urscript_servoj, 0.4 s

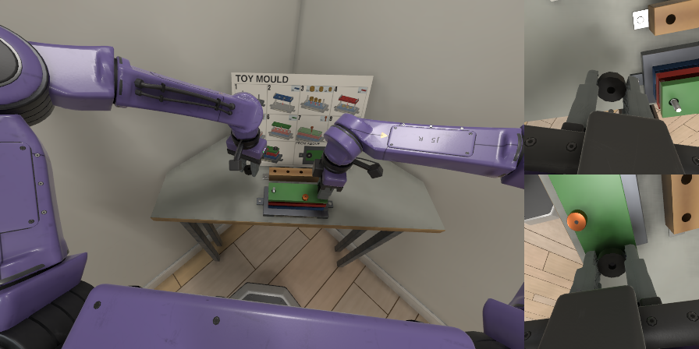R joints 113 42 63 117 75 88 136, 430 -134 914, 0 -1 -100, 100 -4 0, 30. L joints 130 19 44 104 -36 -67 59, 473 84 924, 0 0 -100, -31 -95 0, 30. Torso joints 718. Base. Camera 120 8 1422, 56 6 -83, 11 -99 0
servoj([1.9794, 0.7411, 1.1033, 2.0411, 1.3145, 1.5296, 2.3657]) # right
rq_move(173) # right
servoj([2.2659, 0.3281, 0.7723, 1.8075, -0.6229, -1.1747, 1.0236]) # left
rq_move(173) # left
set_torso([0.718])
set_base([0.000, 0.000, 0.0000])

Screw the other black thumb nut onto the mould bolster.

servoj([1.9770, 0.7404, 1.1015, 2.0399, 1.3121, 1.5269, 2.3670]) # right
rq_move(200) # right
servoj([2.4485, 0.0511, 0.7336, 1.8429, -0.3648, -1.0190, 1.7571]) # left
rq_move(200) # left
